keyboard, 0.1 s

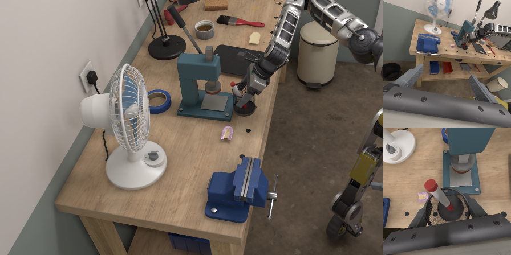R 57 1037 1125, -56 83 5, 9 0 100, 75. L 386 907 678, -71 45 55, 56 -13 82, 110. Camera 1147, -8 72 69, 99 11 0

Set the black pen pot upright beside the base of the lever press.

R> d3 f11 w8 x4
